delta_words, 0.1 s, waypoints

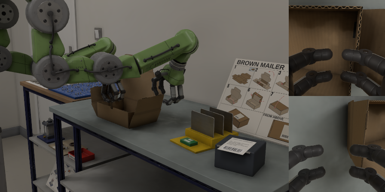R 71 329 1336, -30 89 34, -58 -45 68, 34, tips 19 -25 131, 18 25 131, -18 26 131, -18 -26 131. L -140 403 1563, 14 98 -14, -64 20 75, 11, tips 19 14 130, 18 -14 130, -18 -14 130, -18 13 131. Base. Camera 462, 0 23 97, 100 1 0

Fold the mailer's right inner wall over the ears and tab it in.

R right 6 down 26 near 7 tipnear 1 tipright 1 open 4t500498500i500502500m500501500r500498500 L left 2 down 11 tipnear 1 cw 1 open 3t500504504r500508505 B501500500
